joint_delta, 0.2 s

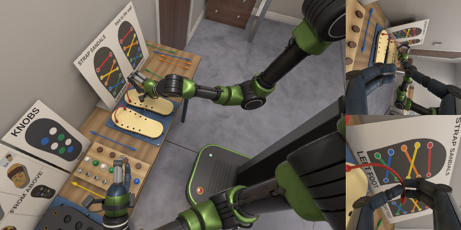R joints -25 5 104 -22 -70 34, 664 -74 946, 99 -13 -9, 8 -6 99, 0, tips 0 -8 130, 12 8 131, -12 9 131. L joints 42 5 105 120 -98 112, 479 276 1050, 41 -87 -27, 5 -27 96, 27, tips 0 22 129, 12 -21 131, -12 -21 131. Torso joints 589. Base. Camera 303 363 1586, 16 -46 -87, -93 -37 3

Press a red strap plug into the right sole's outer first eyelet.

R563474520707576523501t500507496i500495497m500495497 L500500500500500500501t500500500i500500500m500500500 B500500500
